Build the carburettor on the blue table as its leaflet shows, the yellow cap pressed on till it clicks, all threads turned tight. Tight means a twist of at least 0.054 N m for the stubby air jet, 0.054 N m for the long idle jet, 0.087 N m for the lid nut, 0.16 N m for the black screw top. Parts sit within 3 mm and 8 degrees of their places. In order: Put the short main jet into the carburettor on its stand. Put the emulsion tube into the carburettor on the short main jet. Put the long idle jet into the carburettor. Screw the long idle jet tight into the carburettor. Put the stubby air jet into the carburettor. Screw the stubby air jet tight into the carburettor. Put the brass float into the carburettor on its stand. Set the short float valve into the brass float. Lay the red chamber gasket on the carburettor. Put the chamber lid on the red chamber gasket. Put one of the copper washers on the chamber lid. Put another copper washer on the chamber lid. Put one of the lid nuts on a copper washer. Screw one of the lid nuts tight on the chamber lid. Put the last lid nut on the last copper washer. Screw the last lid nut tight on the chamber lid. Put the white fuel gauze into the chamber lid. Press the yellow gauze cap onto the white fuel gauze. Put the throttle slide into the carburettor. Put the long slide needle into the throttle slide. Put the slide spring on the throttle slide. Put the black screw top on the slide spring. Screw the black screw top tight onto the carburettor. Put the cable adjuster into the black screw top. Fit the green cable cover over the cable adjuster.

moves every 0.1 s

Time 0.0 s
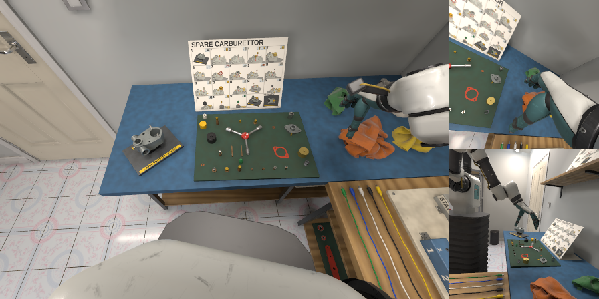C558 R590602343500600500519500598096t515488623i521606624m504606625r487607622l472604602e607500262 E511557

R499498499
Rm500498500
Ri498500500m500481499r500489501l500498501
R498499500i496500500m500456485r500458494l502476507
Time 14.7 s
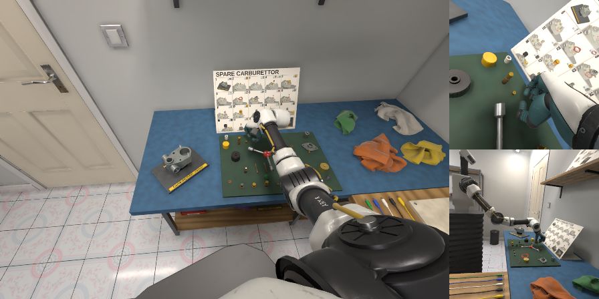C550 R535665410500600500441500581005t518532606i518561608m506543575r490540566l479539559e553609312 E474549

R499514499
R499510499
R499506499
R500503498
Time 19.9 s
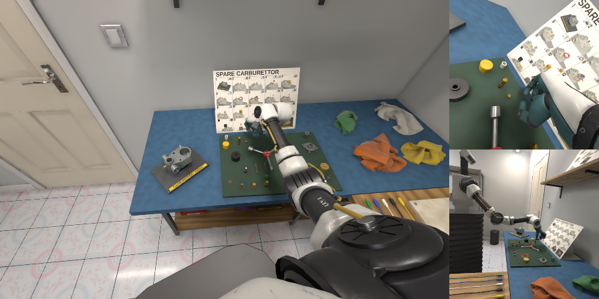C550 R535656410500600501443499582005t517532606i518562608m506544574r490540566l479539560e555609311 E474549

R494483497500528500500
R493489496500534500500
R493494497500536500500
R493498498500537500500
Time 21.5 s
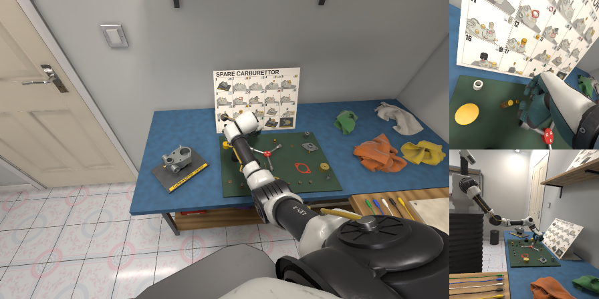C550 R530662408500600501540500592005t517532606i518562608m506544574r490540566l479539560e535615306 E474549

hold
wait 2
R500504499
R500509498
R500511498
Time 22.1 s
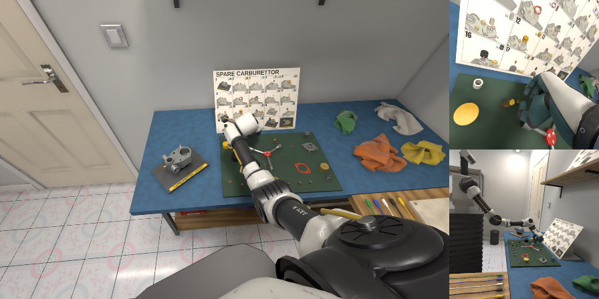C550 R530664408500600500540500592005t517532606i518562608m506544574r490540566l479539560e534615306 E474549

R500509498
R500507499
R499505499
R499502499
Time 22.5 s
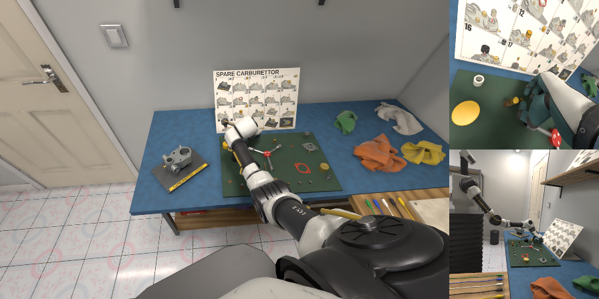C550 R530668408500600501540500592005t517532606i518562608m506544574r490540566l479539560e534615306 E474549

hold
hold
Rt500505500i500495500
hold
Ri500495500
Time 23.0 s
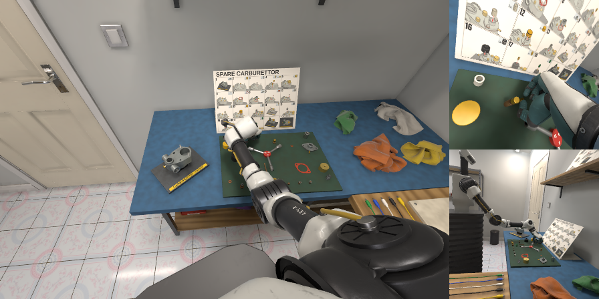C550 R530668408500600501540500592001t517536606i518559608m507544574r490540566l479539560e534615306 E474549

Ri501495500
Ri501495500
Rt500497500i500499500
Rt500499499i500500499m500500499r500500499l500500499
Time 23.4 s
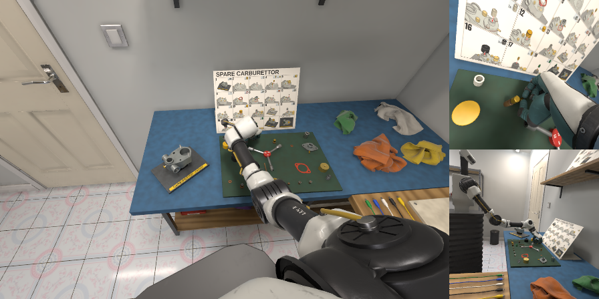C550 R530668408500600501540500592000t517536607i519555609m507544574r490540566l479539560e534615306 E474549

Rm500500497r500500498l500500498
Rt500502499i500498499r500500497l500500497
Rm500500497
Rt500505500i500496500m500500502r500500502l501500502
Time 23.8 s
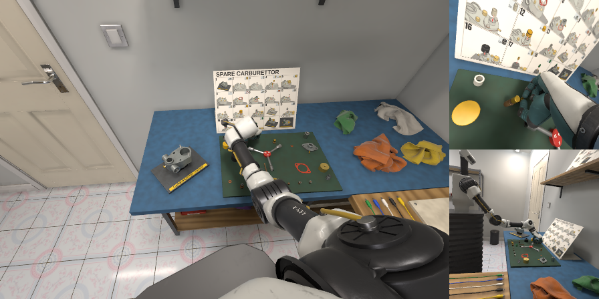C550 R530668408500600501540500592000t517536606i519554608m507544571r490540563l478539557e534615306 E474549

Rt500501500i500499500r500500502l501500502
R500496499m500500501r500501500l501500500
R500492499m500500498
R500486499t500503499i500498499r500500498
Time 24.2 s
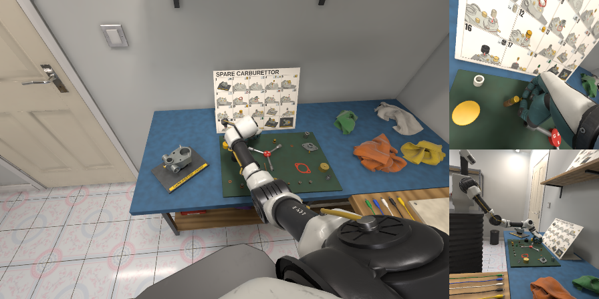C550 R530667408500600501540500592000t517536606i519554608m507544572r490541564l479539558e534615306 E474549

R499483499l500500499
R497474498500498500500r500500499
R494460497500495500500m500500499
R486450493500488499500
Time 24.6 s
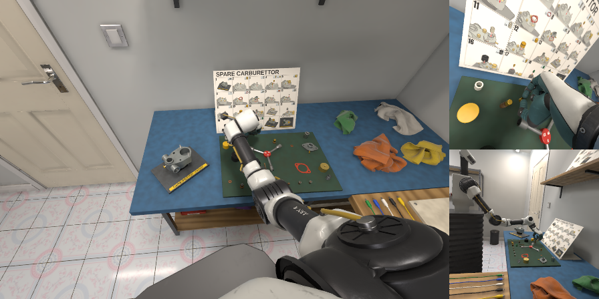C550 R529657408500600501538500593000t517536607i519554608m507543571r490541563l479539557e535615305 E474549

R474449488500480500500r500500499
R464459484499472500500
R458474482499467500500
R455487482500465500500
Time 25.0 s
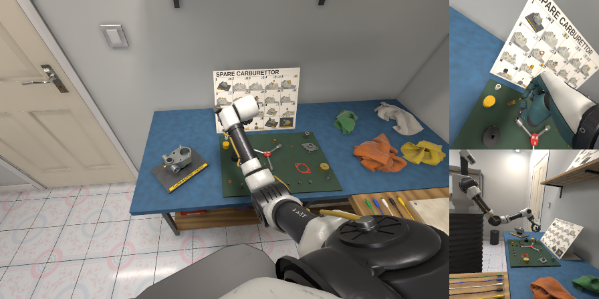C550 R517641403500600500503500600000t517536607i519554608m507543570r490540562l479539557e534616304 E474549

R455495481500464500500
R455498481500464500500
R455499481500464501500
R454498481500464501500
